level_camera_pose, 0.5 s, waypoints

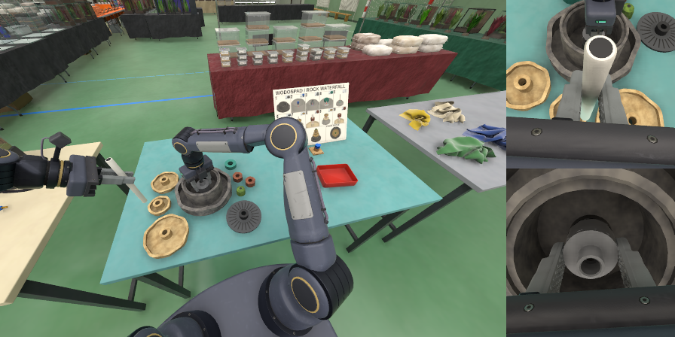R -206 552 424, 0 100 0, 74 0 67, 50. L -365 381 318, 62 64 45, 59 0 -81, 15. Base. Head -21 47. Camera 606, 0 73 68, 100 0 0
R448638356500600500574500567050 L409595330562564545559500419015 B500500500 E500500

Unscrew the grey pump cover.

R449638356500600500575500567065 L409595330562565545559500419001
